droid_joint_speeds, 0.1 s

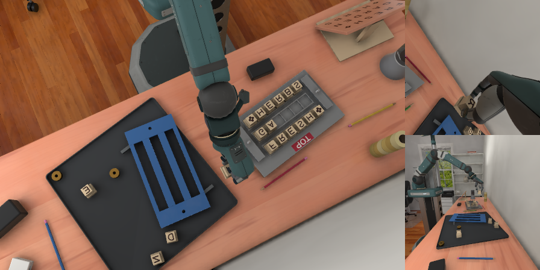R joints -83 40 81 21 -19, 143 682 996, 20 2 -98, -14 99 -1, 14, tips 15 25 124, 15 64 125, 7 43 72. Torso joints 637. Base. Camera 259 768 1849, -10 -22 -97, -90 44 0

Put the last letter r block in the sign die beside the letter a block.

[0.02, 0.01, -0.01, 0.00, -0.01, 0.89, 0.000, 0.000, 0.000, 0.000, 0.000, 0.000, 0.000, 0.000, 0.000, 0.000, -0.145, 0.000, 0.00]
